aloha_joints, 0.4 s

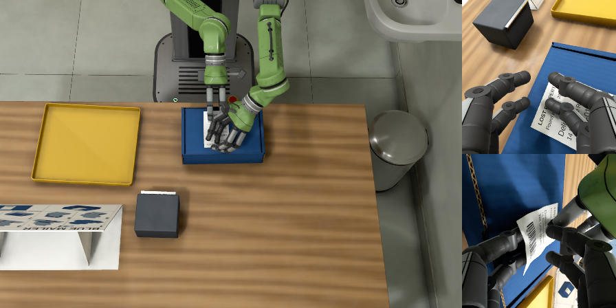R joints -39 -21 55 70 -12 -74 63, 564 39 924, 79 2 -62, 62 1 79, 20, tips 18 -20 146, 18 16 146, -18 16 146, -18 -20 147. L joints -1 0 57 40 64 -81 36, 657 40 925, 44 -61 -66, -89 -40 -23, 20, tips 18 18 147, 18 -18 147, -18 -19 146, -18 16 146. Torso joints 732. Base. Camera 1328 11 2399, -40 4 -92, 2 100 4
[-0.009, -0.008, 0.998, 0.701, 1.117, -1.416, 0.636, 0.16, 0.018, 0.018, 0.147, 0.018, -0.018, 0.147, -0.018, -0.019, 0.146, -0.018, 0.016, 0.146, -0.682, -0.362, 0.955, 1.215, -0.218, -1.287, 1.097, 0.16, 0.018, -0.020, 0.146, 0.018, 0.016, 0.146, -0.018, 0.016, 0.146, -0.018, -0.020, 0.147, 0.732, 0.000, 0.000, 0.000]

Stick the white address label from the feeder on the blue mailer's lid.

[-0.010, 0.001, 0.972, 0.690, 1.110, -1.398, 0.612, 0.16, 0.018, 0.018, 0.147, 0.018, -0.018, 0.147, -0.018, -0.019, 0.147, -0.018, 0.033, 0.151, -0.686, -0.365, 0.959, 1.218, -0.213, -1.297, 1.101, 0.00, 0.018, -0.011, 0.144, 0.018, 0.005, 0.142, -0.018, 0.004, 0.142, -0.018, -0.005, 0.142, 0.732, 0.000, 0.000, 0.000]
